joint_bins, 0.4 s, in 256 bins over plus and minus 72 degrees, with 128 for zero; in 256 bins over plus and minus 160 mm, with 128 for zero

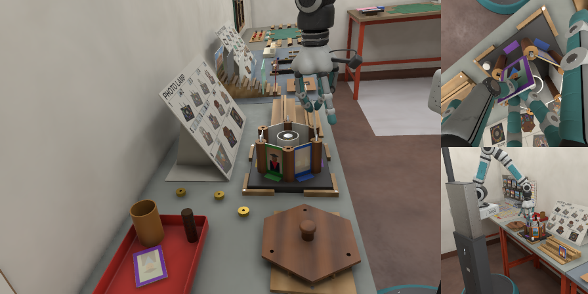R joints 52 14 131 0 35 -33, 300 -307 191, 0 0 -100, 95 -32 0, 1, tips 0 -6 146, 99 -32 141, 6 8 148, -6 8 148, -89 -29 145. Torso joints 749. Base. Camera 608 387 502, -8 -87 -48, -98 15 -12

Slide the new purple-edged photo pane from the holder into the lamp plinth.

129 136 130 128 117 127 0 128 128 128 128 128 128 128 128 128 128 128 128 128 128 128 128 128 128 128
